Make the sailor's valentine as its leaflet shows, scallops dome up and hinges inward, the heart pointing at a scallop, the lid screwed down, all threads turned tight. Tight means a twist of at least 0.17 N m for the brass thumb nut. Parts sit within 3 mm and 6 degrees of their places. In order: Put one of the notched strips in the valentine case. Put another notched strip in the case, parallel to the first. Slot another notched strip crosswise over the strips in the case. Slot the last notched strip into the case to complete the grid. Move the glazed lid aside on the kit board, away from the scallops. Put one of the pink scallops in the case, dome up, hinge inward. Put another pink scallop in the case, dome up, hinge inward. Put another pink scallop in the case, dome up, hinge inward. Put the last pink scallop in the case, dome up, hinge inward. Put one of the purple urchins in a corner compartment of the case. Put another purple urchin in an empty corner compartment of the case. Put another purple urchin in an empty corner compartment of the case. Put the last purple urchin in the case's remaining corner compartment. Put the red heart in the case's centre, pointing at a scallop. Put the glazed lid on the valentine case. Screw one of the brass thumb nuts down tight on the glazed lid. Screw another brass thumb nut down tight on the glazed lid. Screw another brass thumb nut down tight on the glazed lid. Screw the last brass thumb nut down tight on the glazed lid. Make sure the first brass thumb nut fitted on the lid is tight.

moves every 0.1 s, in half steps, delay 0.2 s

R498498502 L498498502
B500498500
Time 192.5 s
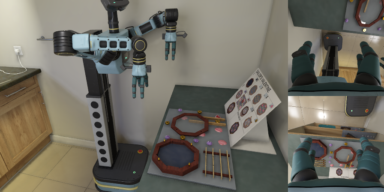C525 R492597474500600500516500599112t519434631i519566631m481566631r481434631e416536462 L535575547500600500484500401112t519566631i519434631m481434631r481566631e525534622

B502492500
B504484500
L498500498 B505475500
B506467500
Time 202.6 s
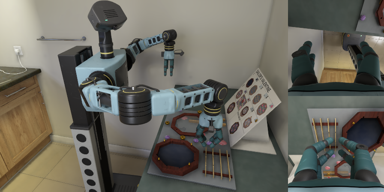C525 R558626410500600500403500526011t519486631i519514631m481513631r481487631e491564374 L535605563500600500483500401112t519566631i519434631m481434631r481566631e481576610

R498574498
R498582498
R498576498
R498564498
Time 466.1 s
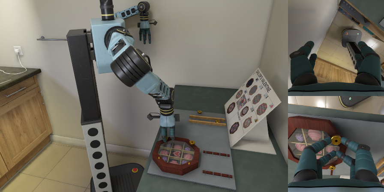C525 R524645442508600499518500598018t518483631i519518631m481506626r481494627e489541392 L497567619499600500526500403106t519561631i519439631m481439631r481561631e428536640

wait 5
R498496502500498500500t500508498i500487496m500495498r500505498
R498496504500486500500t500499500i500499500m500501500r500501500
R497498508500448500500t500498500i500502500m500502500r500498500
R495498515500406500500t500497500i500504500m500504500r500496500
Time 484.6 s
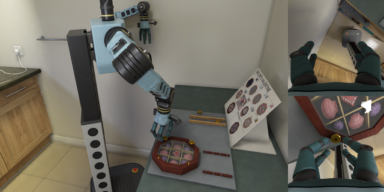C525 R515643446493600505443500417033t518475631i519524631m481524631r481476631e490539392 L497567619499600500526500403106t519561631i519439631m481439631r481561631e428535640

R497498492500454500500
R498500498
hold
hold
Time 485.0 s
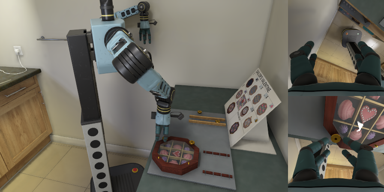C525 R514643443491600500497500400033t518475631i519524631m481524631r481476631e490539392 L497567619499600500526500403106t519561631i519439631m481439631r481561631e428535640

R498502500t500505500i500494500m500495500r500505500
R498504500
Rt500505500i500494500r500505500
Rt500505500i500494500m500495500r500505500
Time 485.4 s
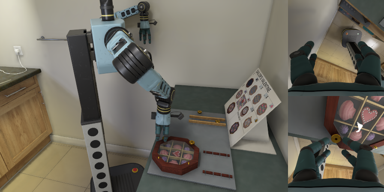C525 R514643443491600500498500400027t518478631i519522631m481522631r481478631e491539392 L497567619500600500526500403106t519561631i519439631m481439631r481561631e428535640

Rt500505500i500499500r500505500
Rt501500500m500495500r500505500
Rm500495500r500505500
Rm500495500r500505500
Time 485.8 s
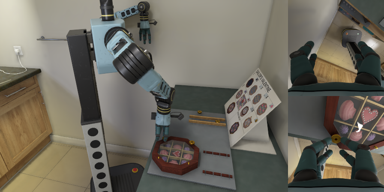C525 R514643443491600500498500400020t518482631i519519632m481516631r481484631e491539392 L497567619500600500526500403106t519561631i519439631m481439631r481561631e428535640

Rm500495500r500505500
Rt499500500m500495500r500505500
Rm500495500r500505500
Rm500495500r500505500
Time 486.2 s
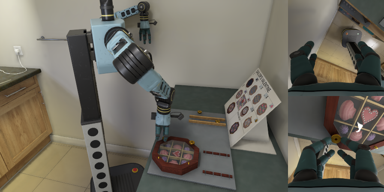C525 R514644443491600500498500400022t519481631i519519632m481511631r481490631e491539392 L497567619499600500526500403106t519561631i519439631m481439631r481561631e428535640

Rt500501500i500498499m500497500r500502500
Rt500512495i500480492m500484491r500517491
Rt500524488i500464480m500469478r500531477
Rt500525487i500462477m500467474r500534473
Rt500518491i500471483m500470478r500531477
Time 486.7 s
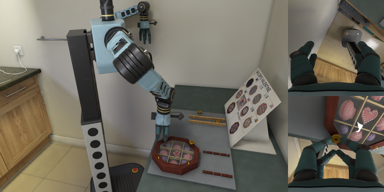C525 R514644443491600500498500400018t518483631i519517631m481506631r481494631e491539392 L497567619499600500526500403106t519561631i519439631m481439631r481561631e428535640

Ri500470482m500469477r500532477
Rt500519490i500469480m500468476r500533475
Rt500520489i500468479m500467475r500533474
Rt500521489i500468478m500466474r500534473
R498504498t500522488i500467477m500466472r500535471
R498508498i500466476m500465471
R498512498t500523487i500465475m500464470r500536469
R498516498500502500500t500524486i500464474m500464469r500537468
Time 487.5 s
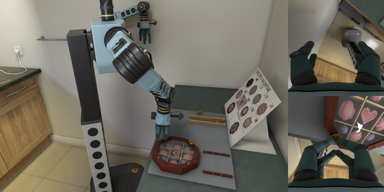C525 R514643443492600500498500400007t518488629i519511629m481505630r481495630e491539392 L497567619500600500526500403106t519561631i519439631m481439631r481561631e428535640

R500516502500522502500i500463473m500463468r500538467
R501516506500552502500
R503516508500578502500
R503516510502590502500
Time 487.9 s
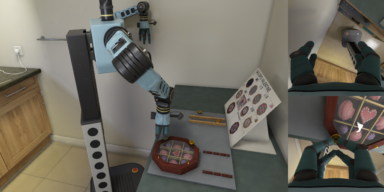C525 R514643444493600500492500400007t518488629i519511629m481505630r481495630e491539392 L496567619500600500526500403106t519561631i519439631m481439631r481561631e428535640

R505516510502592502500
R507516507502592504500
R509516507502592504500
R511516505502594504500
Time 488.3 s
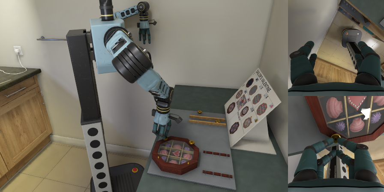C525 R515643446494600504449500414007t518488629i519511629m481505630r481495630e491539392 L496567619500600500526500403106t519561631i519439631m481439631r481561631e428535640

R512516503502594502500
R512516501502594502500
R512516501502594502500
R514516499502594502500
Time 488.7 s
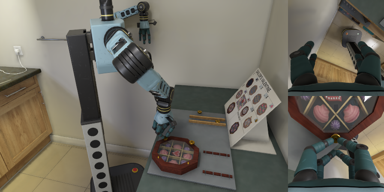C525 R517643448498600507409500459007t518488629i519511629m481505630r481495630e491539392 L496567619500600500526500403106t519561631i519439631m481439631r481561631e428535640

R510516497504572502500t501526485i500463472m500462467r500538466
R506516497504542502500
hold
hold
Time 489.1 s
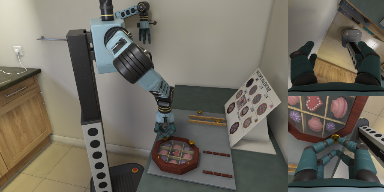C525 R519643448501600507400500506007t517487629i519511629m481505630r481495630e491539392 L497567619500600500526500403106t519561631i519439631m481439631r481561631e428535640

R500516498502504500500
hold
hold
R504516496504536500500
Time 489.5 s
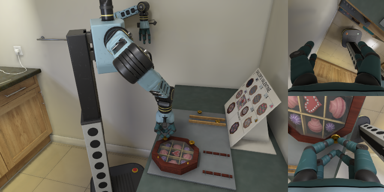C525 R519643448501600507400500509007t516487629i519511629m481505630r481495630e491539392 L497567619500600500526500403106t519561631i519439631m481439631r481561631e428535640

R507516493504562500500
R507516493504560500500
hold
hold
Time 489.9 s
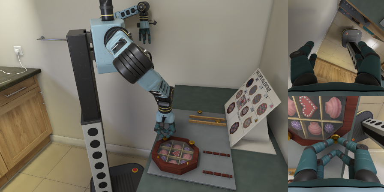C525 R520643448503600507404501529008t516487629i519511629m481505630r481495630e491539392 L497567619500600500526500403106t519561631i519439631m481439631r481561631e428535640

hold
R502516496502506500500
hold
hold
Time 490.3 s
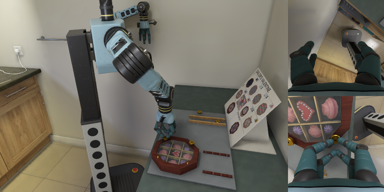C525 R520643448503600507407501537008t515487629i519511629m481505630r481495630e491539392 L496567619500600500526500403106t519561631i519439631m481439631r481561631e428535640

hold
R500510496504494500500t503525485i500463473m500463468r500538467
R498504496504486500500t503518490i500473483m500473480r500527479
R498498496502486500500t502502499i500495497m500499496r500502496
R498492496t502489502i500513502m500519501r500481501
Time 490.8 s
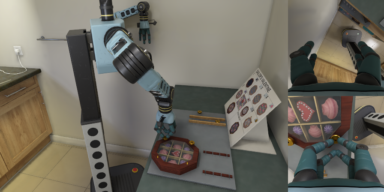C525 R520643448503600507407501536008t516487629i519511629m481505630r481495630e491539392 L496567619500600500526500403106t519561631i519439631m481439631r481561631e428535640

R498484496t501486503i500516502m500521502r500479502
R498482498t502486502i500516502r500482502
R498486500t501494501i500508501
Rt501499500i500502500
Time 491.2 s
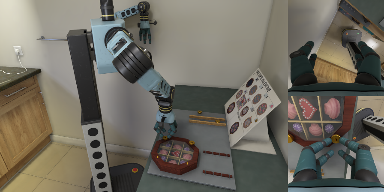C525 R520643448503600508405500530017t518482630i519516630m481513630r481487630e490538392 L497567619499600500526500403106t519561631i519439631m481439631r481561631e428535640

Rt500501500
hold
hold
R512494517502490500500
